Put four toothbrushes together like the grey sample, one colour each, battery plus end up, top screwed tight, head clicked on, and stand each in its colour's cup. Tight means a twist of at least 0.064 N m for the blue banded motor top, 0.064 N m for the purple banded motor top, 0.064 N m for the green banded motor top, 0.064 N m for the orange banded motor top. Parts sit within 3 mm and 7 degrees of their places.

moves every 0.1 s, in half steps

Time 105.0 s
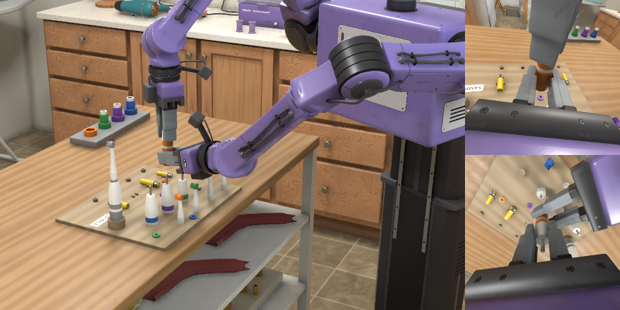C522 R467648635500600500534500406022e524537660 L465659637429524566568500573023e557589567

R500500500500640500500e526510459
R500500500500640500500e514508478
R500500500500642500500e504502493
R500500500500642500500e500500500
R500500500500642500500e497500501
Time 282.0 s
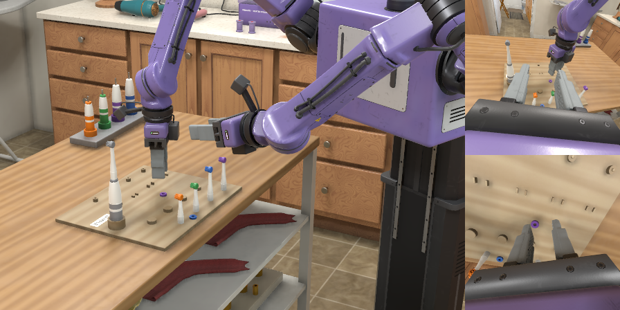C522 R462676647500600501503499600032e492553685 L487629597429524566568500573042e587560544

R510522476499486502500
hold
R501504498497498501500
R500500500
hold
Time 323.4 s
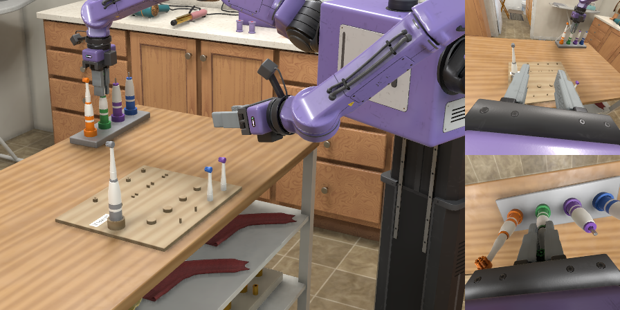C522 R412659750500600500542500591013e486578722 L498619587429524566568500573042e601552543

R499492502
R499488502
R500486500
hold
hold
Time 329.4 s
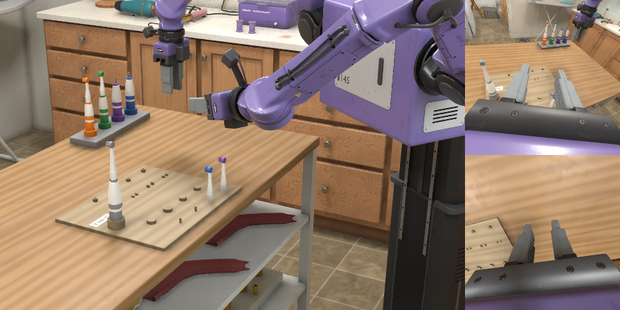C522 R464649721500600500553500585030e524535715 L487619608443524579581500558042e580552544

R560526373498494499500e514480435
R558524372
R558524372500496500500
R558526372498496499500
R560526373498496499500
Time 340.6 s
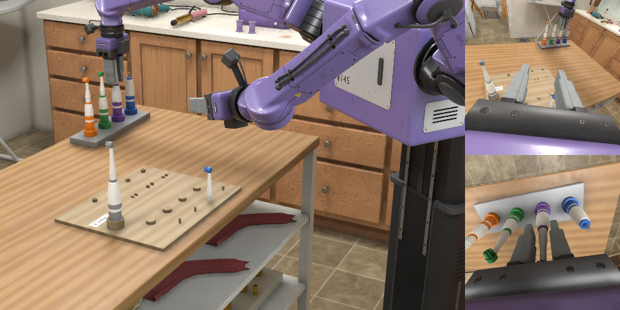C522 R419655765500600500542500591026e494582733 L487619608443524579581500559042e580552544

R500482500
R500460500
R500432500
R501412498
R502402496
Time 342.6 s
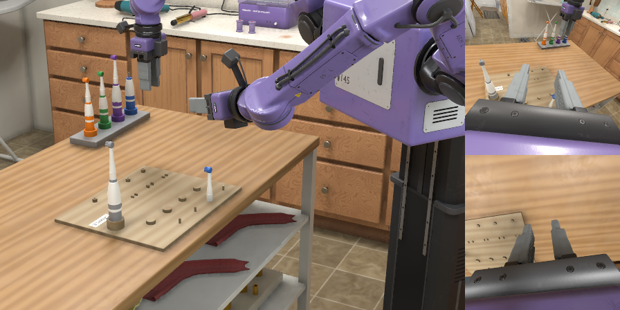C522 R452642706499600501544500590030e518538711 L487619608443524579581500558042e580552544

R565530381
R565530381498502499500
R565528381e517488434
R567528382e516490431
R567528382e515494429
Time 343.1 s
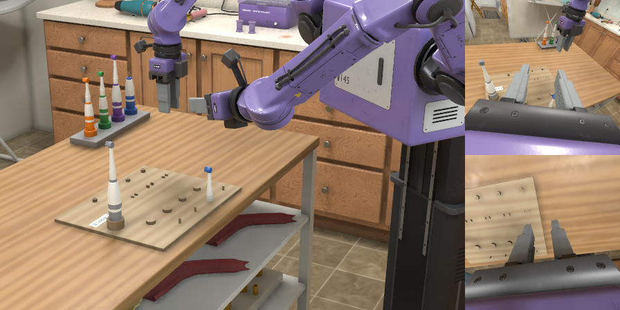C522 R466649681499600501545500589030e522534698 L487619608443524579581500558042e580552544

R567528382e514498431
R565528381e514502431
R565528381e516506431
R565530381e517510430
R564530382498502499500e517514430
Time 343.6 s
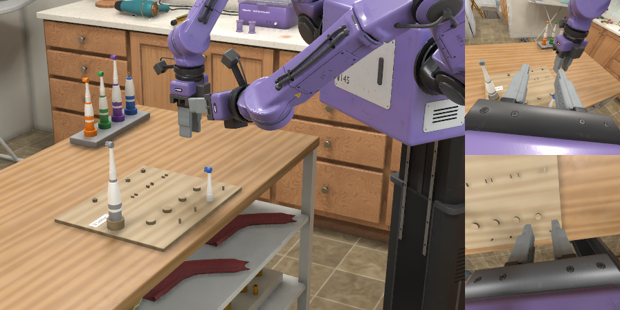C522 R478654659499600501545500589030e526534682 L487619608443524579581500559042e580552544

R561532389e514518431
R555534400e509520437
R539534426e502520449
R526532450
R511522474
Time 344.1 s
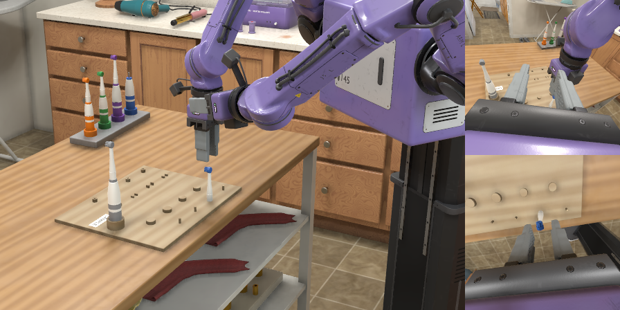C522 R489662639500600501546500589030e528538669 L487619608443524579581500559042e580552544

hold
hold
hold
R499516497
R498536495
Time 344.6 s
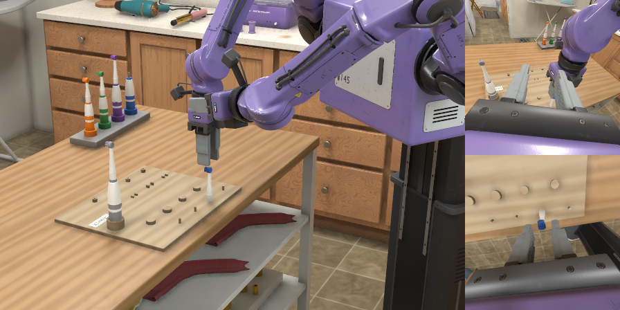C522 R489663638500600500546500589030e528539668 L487619608443524579581500559042e580552544

R498564495
R499582497
R500592500
R500586500
R500568500
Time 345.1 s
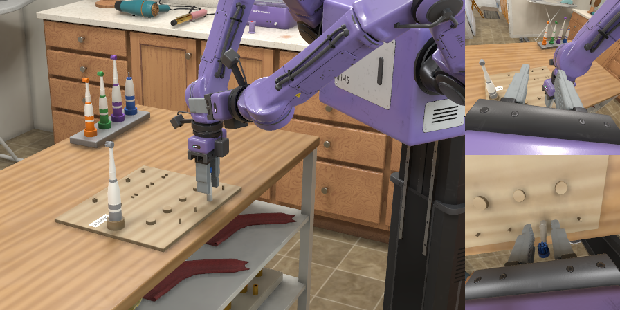C522 R489679638500600500546500589030e518549661 L487619608443524579581500559042e580552544

R500548500
R502526501
hold
R500502500
R500500500500500500487
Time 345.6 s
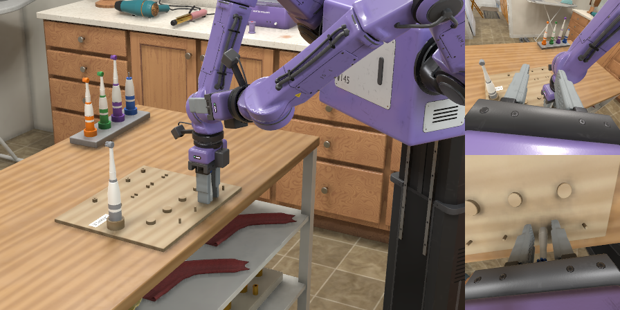C522 R489686638500600500546500589030e515554659 L487619608443524579581500559042e580552544

hold
hold
hold
R500500500500500500490
hold
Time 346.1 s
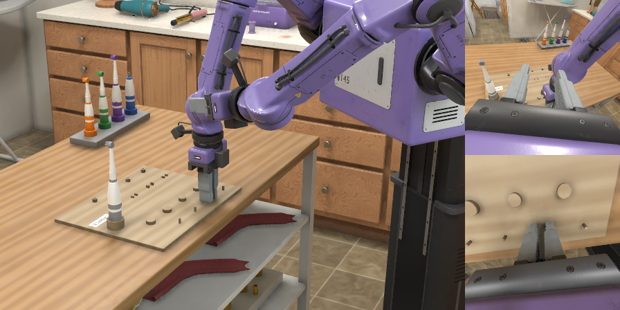C522 R489686638500600500546500589013e515554659 L487619608443524579581500559042e580552544

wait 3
R500480500
R499462502
R497450505e526464518
R494450515
R484456539
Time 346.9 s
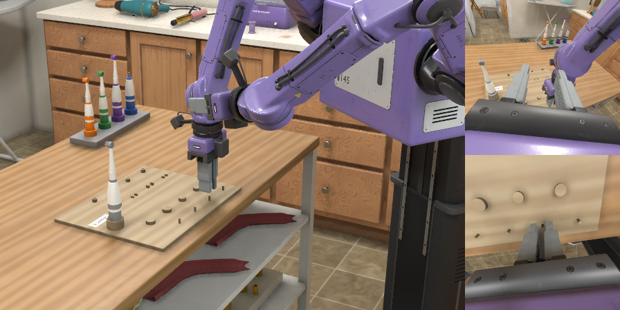C522 R489679639500600500546500589013e519549662 L487619608443524579581500558042e580552544

R472460566
R456466597
R450470616
R445472627e476478584
R445474629502498501500e481482583
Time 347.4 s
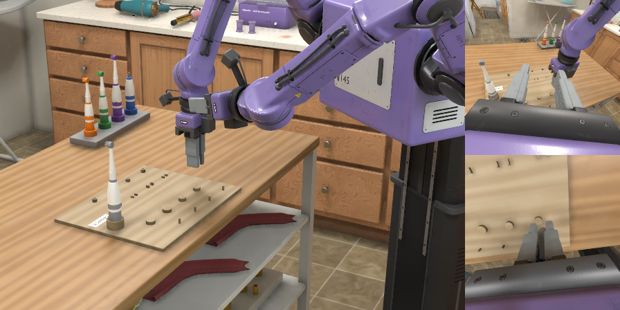C522 R480671658500600499546501589013e515543677 L487619608443524579581500558042e580552544

R445474629e486486583
R445474629e487490586
R445474629e489494585
R443474630e492498584
R443476630e494502580
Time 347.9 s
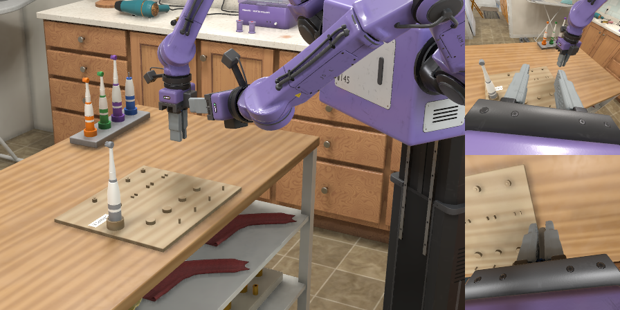C522 R468666685500600499545500589013e513540696 L487619608443524579581500559042e580552544

R443474630502498501500e497506580
R443474630e497510575
R443472630e498514573
R443472630e497518571
R443472630e496522568
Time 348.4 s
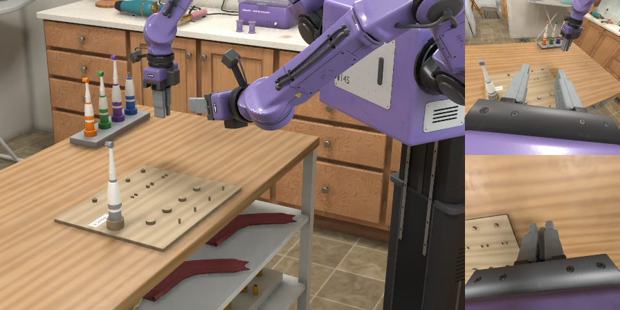C522 R456660712500600499544501590013e512542713 L487619608443524579581500559042e580552544

R443474630e492528566
R443474630500498500500e491534563
R443474630
R445474629
R445474629
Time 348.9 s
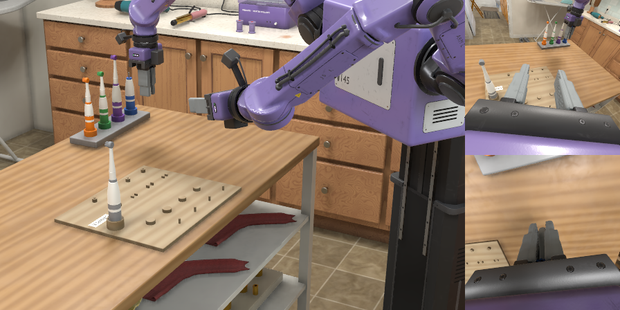C522 R444655740500600499543501590013e510550727 L487619608443524579581500559042e580552544

R445474629
R442474628502498501500
R443474626
R446476621
R451478610
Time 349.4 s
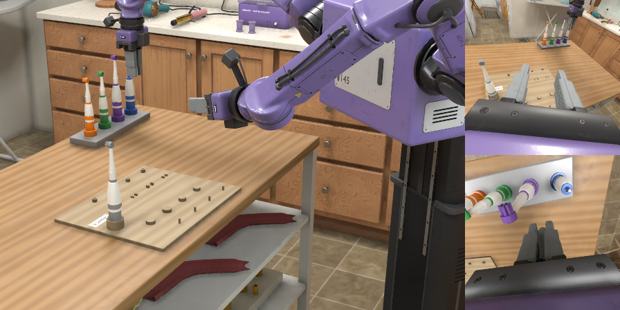C522 R432649767501600499542501591013e505565738 L487619608443524579581500559042e580552544

R462482589
R473486565
R484492535
R493496514
hold
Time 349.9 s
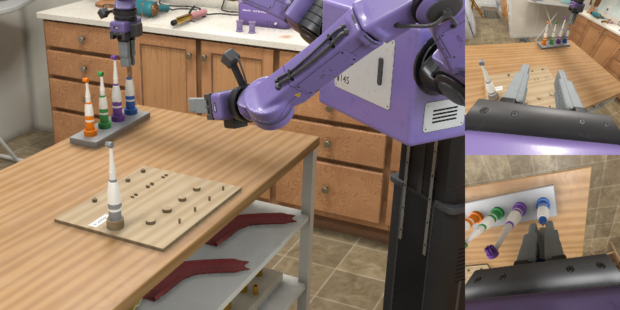C522 R426647780500600500542500591013e499580741 L487619608443524579581500559042e580552544

hold
hold
R500512500
R500526500
R500538500
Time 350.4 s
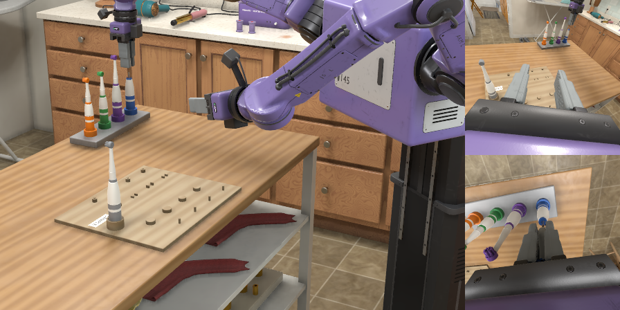C522 R426647780500600500542500591013e499581741 L487619608443524579581500559042e580552544

R500540500
R500534500
R500528500
R500524500
R500524500
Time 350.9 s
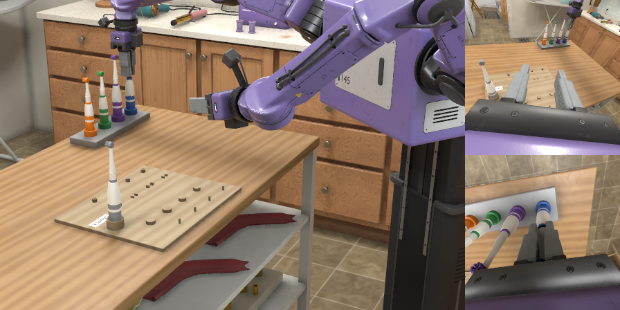C522 R426654780500600500542500591013e498584740 L488619608443524579581500559042e580552544

hold
R499518502
hold
hold
R499506502
R499498502
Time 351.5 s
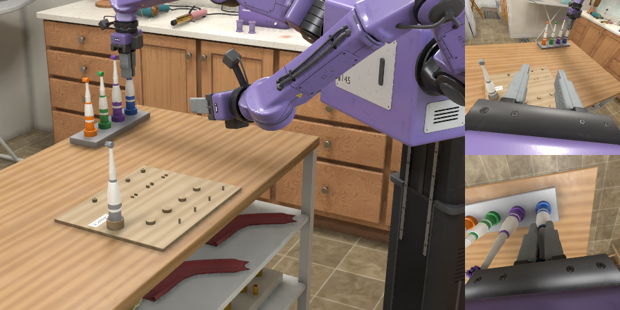C522 R426655780500600500542500591013e498584741 L488619608443524579581500559042e580552544

R499492502
R500486500
R501484498
hold
hold
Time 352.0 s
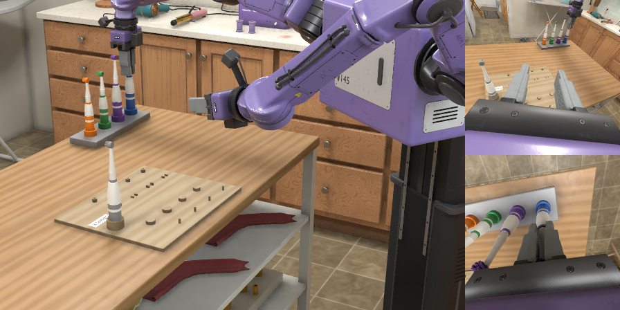C522 R426653780500600500542500591013e499583741 L487619608443524579581500559042e580552544

hold
hold
hold
hold
R500506500
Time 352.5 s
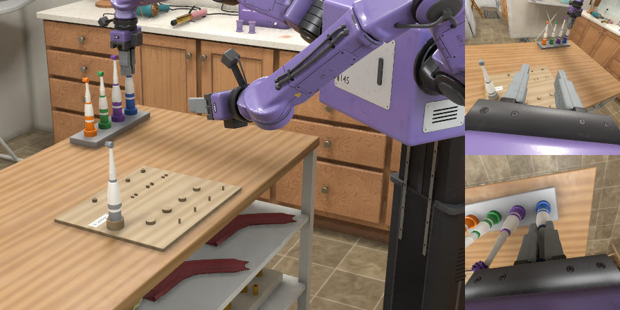C522 R426653780500600500542500591013e499583741 L487619608443524579581500559042e580552544

R500512500
R500512500
R500508500500500500514
R501502498500500500513
hold
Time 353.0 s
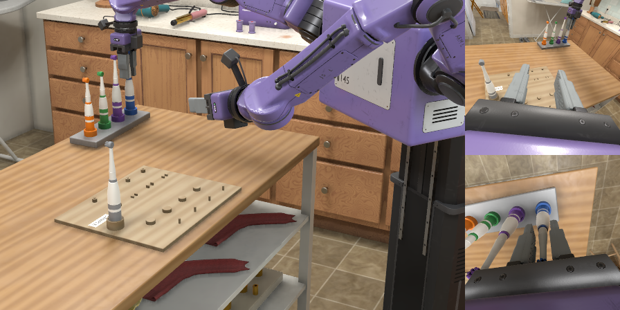C522 R426655780500600500542500591026e498584741 L487619608443524579581500559042e580552544

R501498498
R500496500
R500480500
R500460500
R500430500
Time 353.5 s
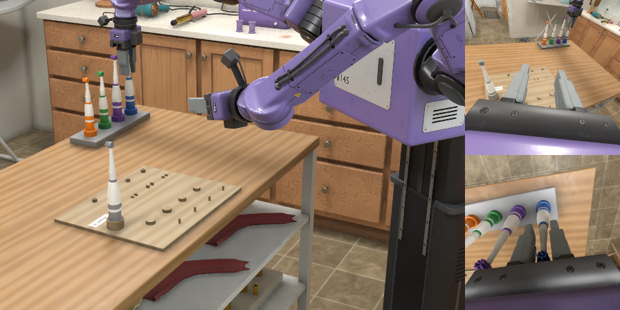C522 R426651780500600500542500591026e499582741 L487619608443524579581500558042e580552544

R503410499
R504400497
R508402493500500500540
R524416481501500498540e531422492
R545430465501500498540e551390489
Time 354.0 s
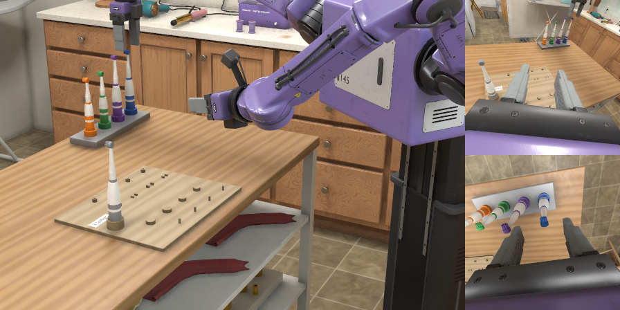C522 R428632778500600500542500591066e502573740 L487619608443524579581500558042e580552544

R568444452501500498530e570372483
R583454445e583378480
R580466447
R566478456e560428477
R542490472e534456479
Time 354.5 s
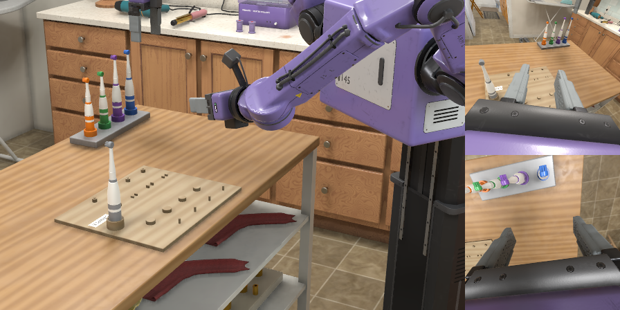C522 R443623768499600501542500591094e517550736 L488619608443524579581500558042e580552544

R519498485
hold
hold
hold
hold
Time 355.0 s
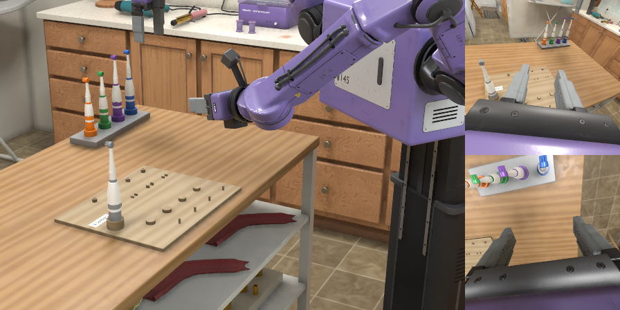C522 R444623767500600500542500591094e519547734 L487619608443524579581500558042e580552544

hold
hold
hold
hold
hold
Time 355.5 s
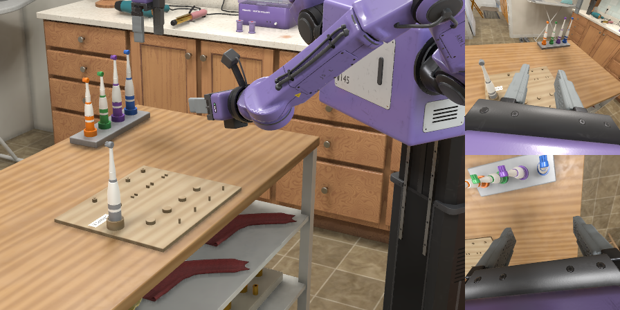C522 R444623767500600500542500591094e519547734 L487619608443524579581500559042e580552544

hold
hold
hold
hold
hold
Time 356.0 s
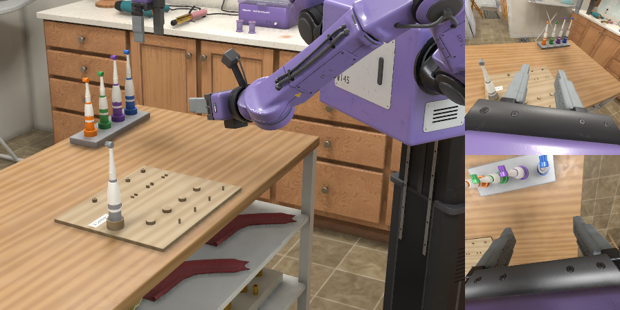C522 R444623767500600500542500591094e519547734 L487619608443524579581500559042e580552544

done
